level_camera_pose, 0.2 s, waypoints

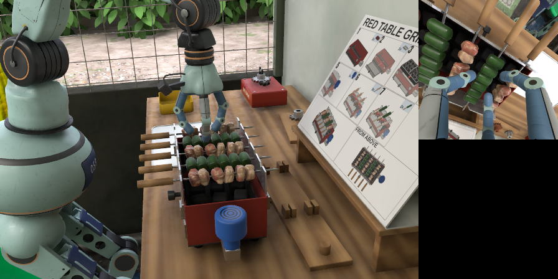R -30 348 802, 0 100 -1, -14 1 99, 49, tips 0 -34 146, 27 16 146, -27 16 145. Base. Camera 507, -2 42 91, 100 5 0
R492587451500600499486501599049t500500500i500500500m500500500 B500500500

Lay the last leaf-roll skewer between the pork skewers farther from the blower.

R491578450499600499486501599068t500491500i509504501m491505501
